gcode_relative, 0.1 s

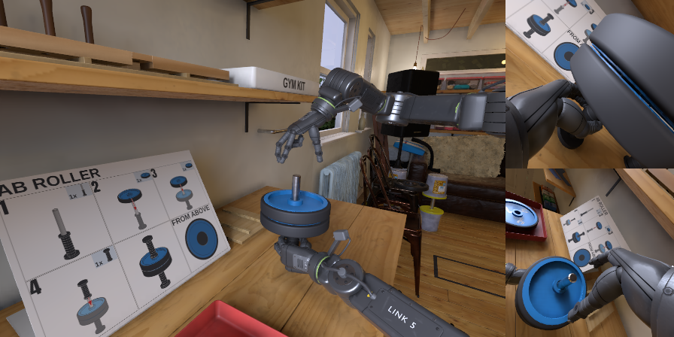R 490 -222 1087, 1 0 -100, 94 35 1, 81, tips 12 -11 103, 20 88 105, 5 90 105, -8 33 54, -18 33 49. L 497 -202 881, 11 -99 -9, -99 -12 7, 25, tips 13 -20 104, 21 -56 105, 5 -58 105, -9 -36 47, -18 -35 43. Base. Camera 487 410 1208, 18 -96 -23, -98 -19 2

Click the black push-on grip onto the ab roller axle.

T1 G91 G1 X-5.7 Y-21.9 Z0.7 A0.0 B0.0 C1.1 S80.6
T2 G91 G1 X0.0 Y0.0 Z0.0 A0.0 B0.0 C0.0 S10.0
